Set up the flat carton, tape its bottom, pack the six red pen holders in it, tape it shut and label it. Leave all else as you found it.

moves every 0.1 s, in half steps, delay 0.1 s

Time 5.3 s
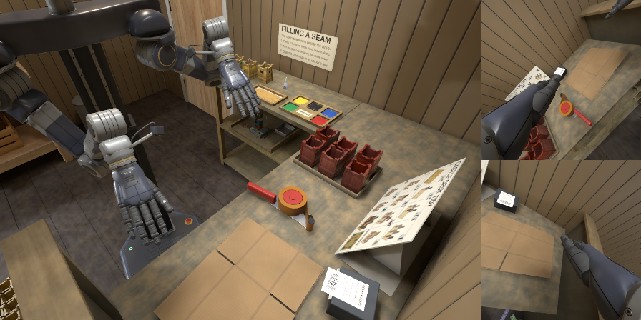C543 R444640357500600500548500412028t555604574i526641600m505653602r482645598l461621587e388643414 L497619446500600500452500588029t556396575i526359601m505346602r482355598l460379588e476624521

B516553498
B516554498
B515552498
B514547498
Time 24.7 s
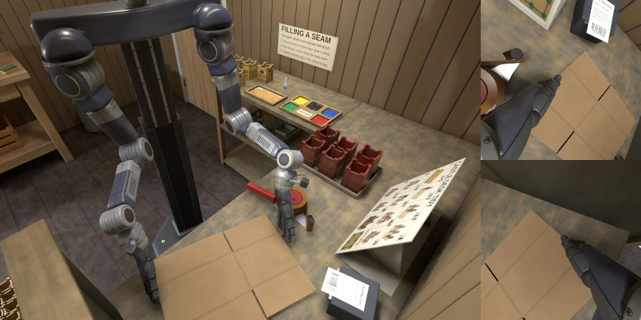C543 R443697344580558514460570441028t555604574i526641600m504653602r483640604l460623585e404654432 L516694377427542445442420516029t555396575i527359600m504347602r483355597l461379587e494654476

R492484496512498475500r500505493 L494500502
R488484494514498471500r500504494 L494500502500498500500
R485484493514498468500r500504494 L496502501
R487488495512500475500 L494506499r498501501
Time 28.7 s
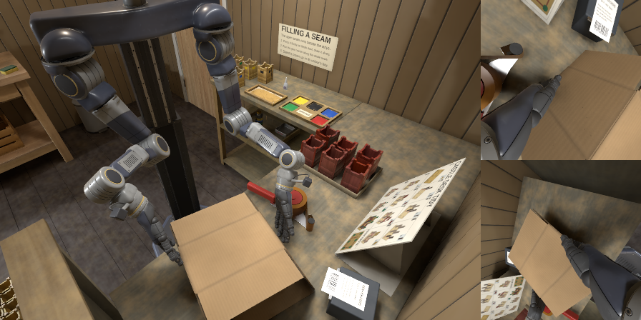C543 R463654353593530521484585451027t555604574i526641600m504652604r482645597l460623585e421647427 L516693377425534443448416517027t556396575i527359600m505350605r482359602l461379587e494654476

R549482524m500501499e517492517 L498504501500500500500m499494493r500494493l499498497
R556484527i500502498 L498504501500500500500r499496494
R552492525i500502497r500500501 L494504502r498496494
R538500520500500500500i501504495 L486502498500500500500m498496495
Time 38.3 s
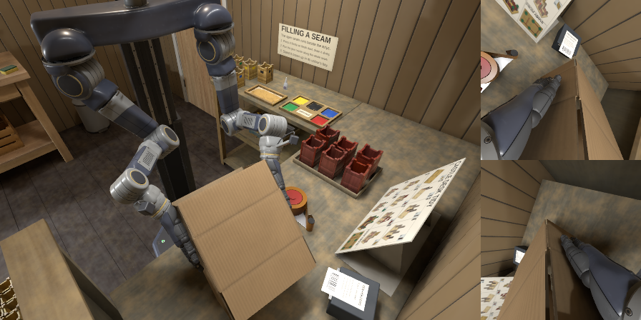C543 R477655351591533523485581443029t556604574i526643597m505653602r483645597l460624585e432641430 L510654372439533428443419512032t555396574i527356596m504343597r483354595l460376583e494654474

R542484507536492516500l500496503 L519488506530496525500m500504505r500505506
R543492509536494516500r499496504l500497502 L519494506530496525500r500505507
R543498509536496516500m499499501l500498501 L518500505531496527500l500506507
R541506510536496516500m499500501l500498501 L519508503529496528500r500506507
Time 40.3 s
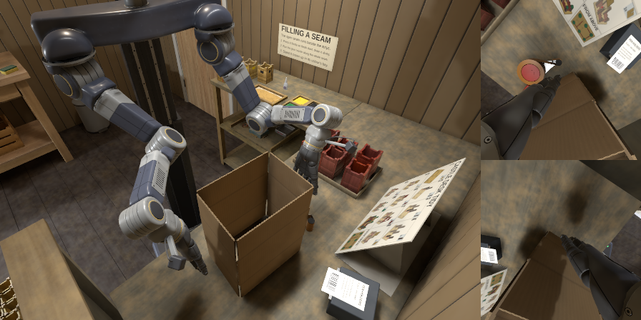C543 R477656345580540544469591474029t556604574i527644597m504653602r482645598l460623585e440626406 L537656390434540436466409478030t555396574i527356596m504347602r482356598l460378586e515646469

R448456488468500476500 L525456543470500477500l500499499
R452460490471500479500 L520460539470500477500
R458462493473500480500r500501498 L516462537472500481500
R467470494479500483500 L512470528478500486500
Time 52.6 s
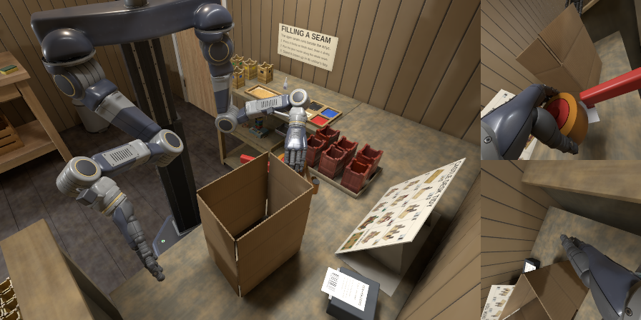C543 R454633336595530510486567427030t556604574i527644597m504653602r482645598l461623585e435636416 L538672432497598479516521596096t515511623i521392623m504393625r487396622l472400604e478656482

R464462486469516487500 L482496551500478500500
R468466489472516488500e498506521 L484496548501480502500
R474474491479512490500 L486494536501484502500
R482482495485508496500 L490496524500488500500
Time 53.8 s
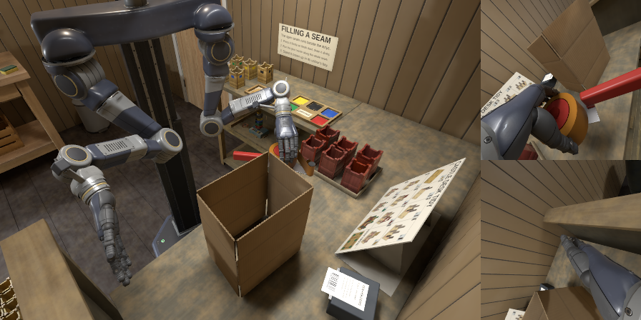C543 R444624332597520488480548415030t556604574i527644597m504653602r482645598l461623585e429638423 L533672444500598479497521598096t515511623i521392623m504393625r487396622l472400604e463655478

R482496505 B462470475
B457466471
L491494504t498476503 B455465470
B457466471
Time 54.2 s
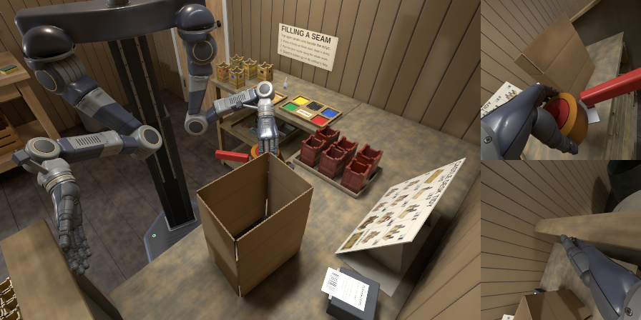C543 R411623340596519480473548416030t556604574i527644597m504653602r482645598l461623585e404639432 L509671445499598479505521598096t515511623i521392623m504393625r487396622l472400604e442655484

B462470475
B470477480
B481485487
hold
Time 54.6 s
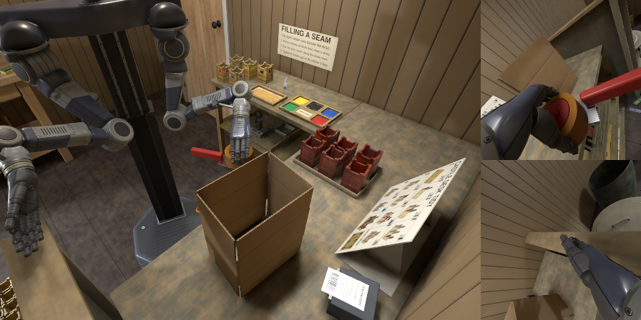C543 R383623350595519474468548418030t556604574i527644597m504653602r482645598l461623585e386638440 L488671447498598479512521597096t515511623i521392623m504393625r487396622l472400604e427655490

hold
hold
hold
hold
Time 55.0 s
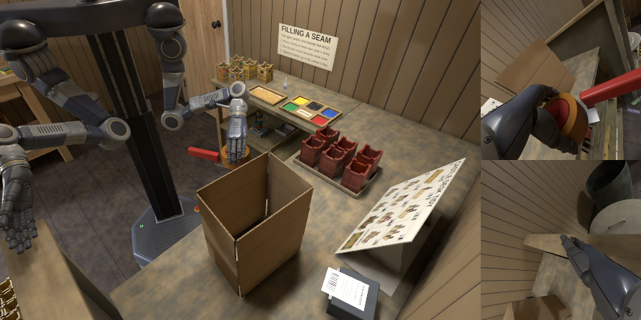C543 R384624349594520473467548419030t556604574i527644597m504653602r482645598l461623585e386638440 L489672446497598479512521597096t515511623i521392623m504393625r487396622l472400604e428655490

hold
hold
hold
hold
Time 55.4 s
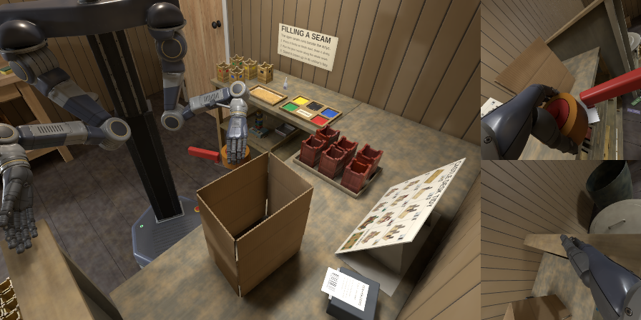C543 R383623350594519473467548419030t556604574i527644597m504653602r482645598l461623585e386638440 L488671447497598479512521597096t515511623i521392623m504393625r487396622l472400604e427655490

hold
L483498490500506500500
L464500476500512500500
L445504460500520500500
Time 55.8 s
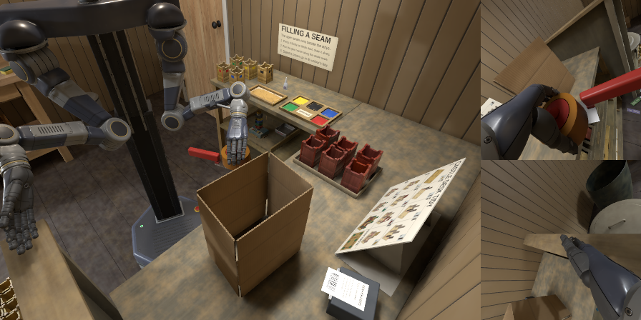C543 R384623349594519473467548419030t556604574i527644597m504653602r482645598l461623585e386638440 L486672444496598479515521597096t515511623i521392623m504393625r487396622l472400604e426655490

L431506443499526498500
L420508431499530498500
L414508429500532500500
L411508428500534500500
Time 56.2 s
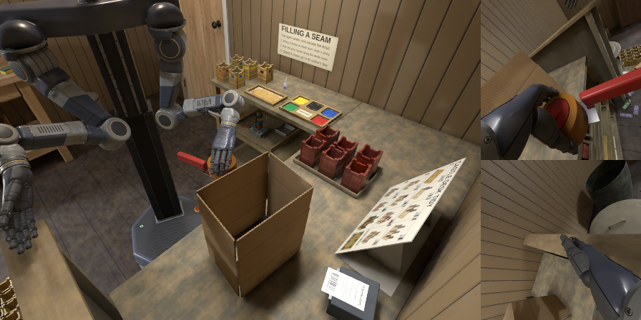C543 R383624349594519473467548419030t556604574i527644597m504653602r482645598l461623585e386638440 L471674431493598480535521591096t515511623i521392623m504393625r487396622l472400604e422654493

L411508428498534501500
L412508427498534501500t499476503i498524505r501510502
L412508427498534501500
L414510426498534501500
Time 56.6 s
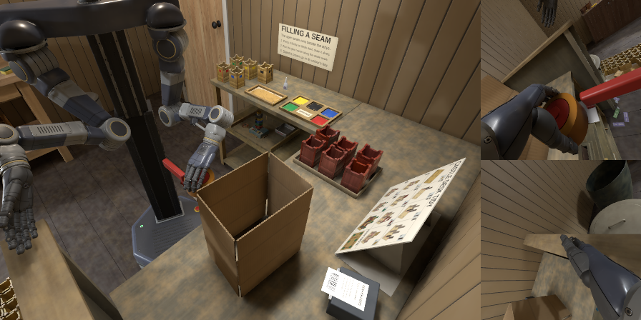C543 R383623349594519473467548419030t556604574i527644597m504653602r482645598l461623585e386638440 L452677415488598483557521579096t515511623i521392623m504393625r487396622l472400604e430656496

L417510424498532501500
L424512419500524500500e611498466
L433514415497516500500e613488448
L449520409e598480431
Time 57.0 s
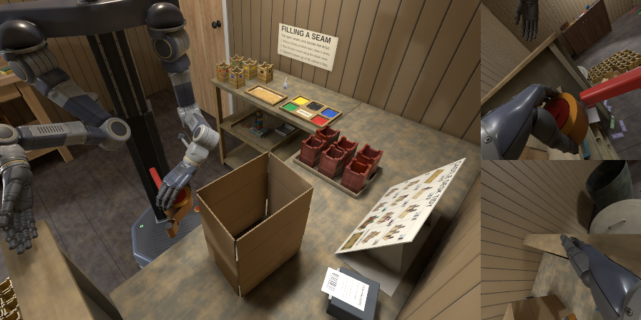C543 R383624349594519473467548419030t556604574i527644597m504653602r482645598l461623585e386638440 L434681397485598487573520566096t516511623i521392623m504394625r487396622l472400604e453655489

L460522401498498501500e575472416
L467522394498492501500
L473524392497488500500
L475528395497486500500
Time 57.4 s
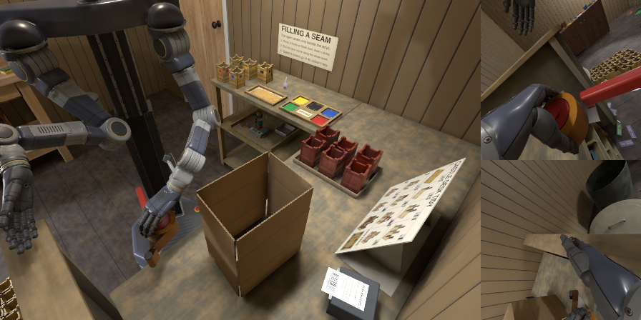C543 R383624349594519473467548419030t556604574i527644597m504653602r482645598l461623585e386638440 L425687375485598487572520566096t516511623i521392623m504394625r487396622l472400604e465648470

L478530403497488502500
L485538423497490502500
L491546445497492500500t497476503r502509502
L497546471497494500500
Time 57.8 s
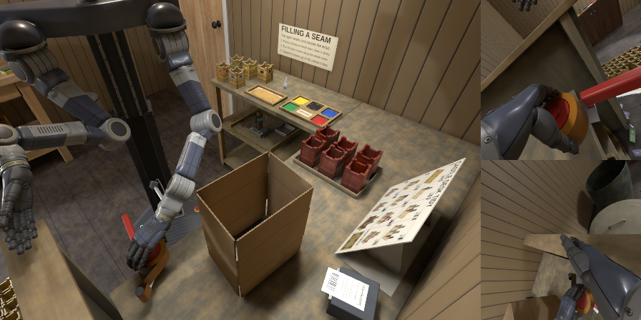C543 R383624349594519473467548419030t556604574i527644597m504653602r482645598l461623585e386638440 L421697356486598486568520571096t516511623i521392623m504394625r487396622l472400604e463642454

L501540487
L503530498
L503520500
L503512500
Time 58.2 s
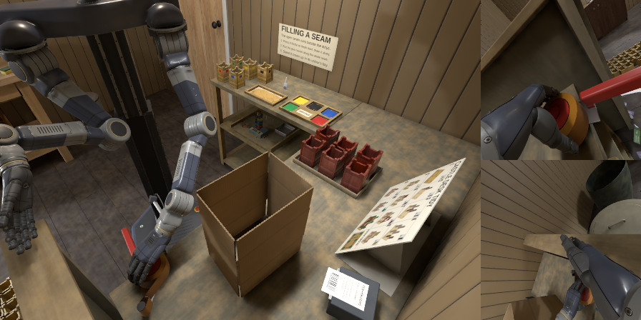C543 R383624349594519473467548419030t556604574i527644597m504653602r482645598l461623585e386638440 L420706353486598485566520572096t516511623i521392623m504394625r488396622l472400604e459642452

L500506500
L501502502
hold
hold
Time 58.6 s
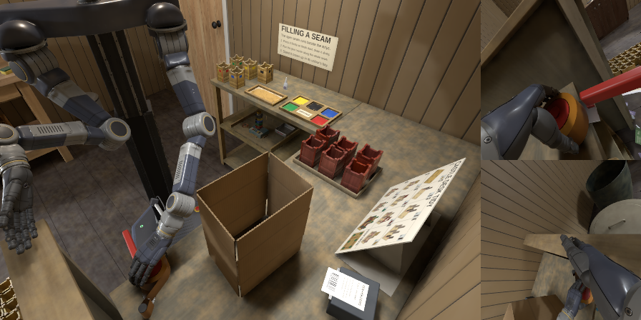C543 R383623349594519473467548419030t556604574i527644597m504653602r482645598l461623585e386638440 L420707353486598484566521572096t516511623i521392623m504393625r488396622l472400604e459642451

hold
L500496503500500500500
hold
hold
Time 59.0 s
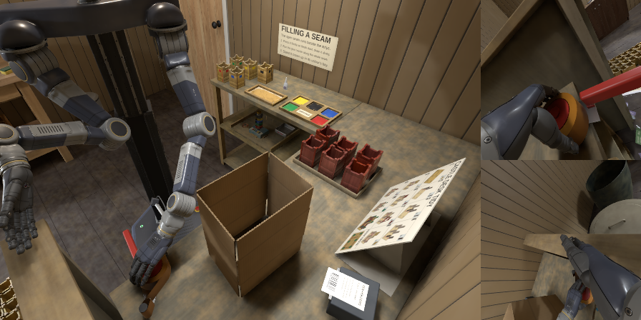C543 R383624349594519473467548419030t556604574i527644597m504653602r482645598l461623585e386638440 L421707353485598484566522572096t516511623i521392623m504394625r488396622l472400604e459642452

L498496501
L500496503
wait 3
Lt496477504i498521505m501512502r501508502
L500498503t498489502i499510503m500506501r501504501
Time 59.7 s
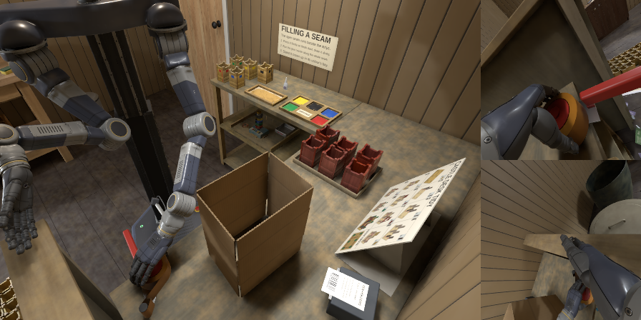C543 R383624349594519473467548419030t556604574i527644597m504653602r482645598l461623585e386638440 L421707353486598484566522572096t515512623i521393623m504394625r488396622l472400604e459642452

Lt500499500i500499500m500499500r500499500
Lt501500500i500498499m500498499r500498500l500499499
Lt500503500i500496498m500497498r500497499l500498499
Li500494497m500496498r500497498l500496498
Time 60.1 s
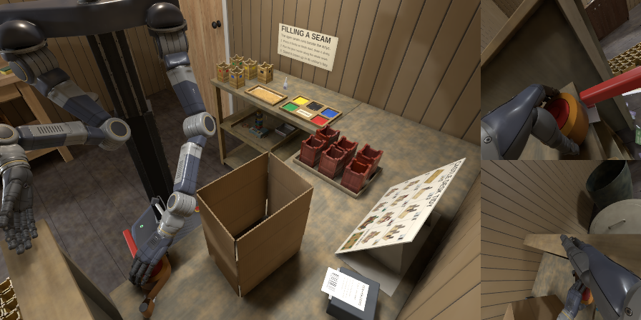C543 R383623349594519473467548419030t556604574i527644597m504653602r482645598l461623585e386638440 L421707353485598484566522572096t516515622i522390623m504392625r488394622l472400605e459642452

Lt500506498i500492494m500492495r500492495l499488492
Lt500512492i500487488m500490493r500491495l501490493
Lt501513491i499493493m500494495r500491495
Lt498506495i500497498r500494497
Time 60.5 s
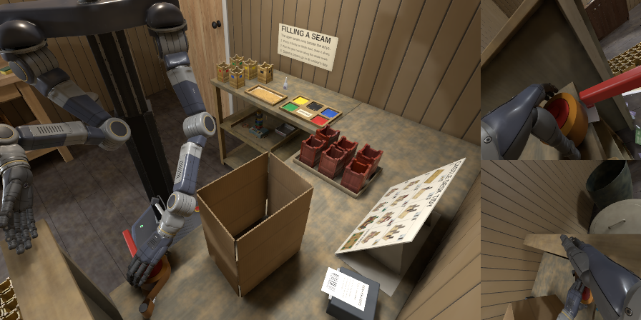C543 R383624349594519473467548419030t556604574i527644597m504653602r482645598l461623585e386638440 L421707353486598484566522572096t516527616i521379613m504382618r487384616l473392599e459642452

Lt497498500i500503503r500497498
Lt499497501l499497497
Lt501498501
Lt501499500
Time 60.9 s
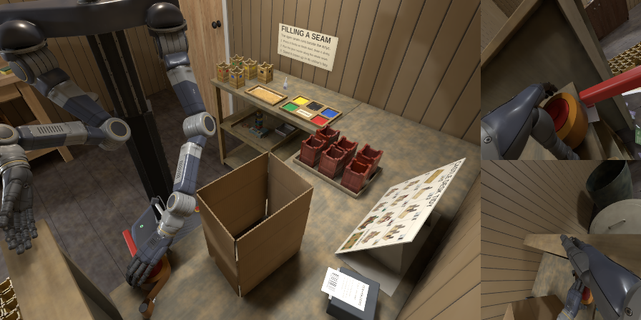C543 R383624349594519473467548419030t556604574i527644597m504653602r482645598l461623585e386638440 L421707353486598484566521572096t515524616i521382616m504382618r487381614l473391599e459642452

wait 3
L498500501
L497502500
hold
hold
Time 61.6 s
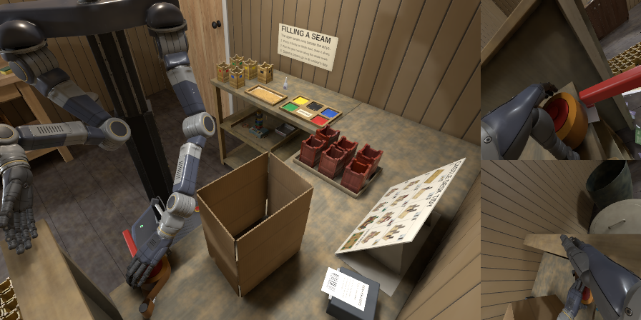C543 R383624349594519473467548419030t556604574i527644597m504653602r482645598l461623585e386638440 L420708353486598484566521572096t515524616i521382616m504382618r487381614l473391599e459642451

hold
L500498503502500499500
L500496503
L498492504500500500500
L500482503
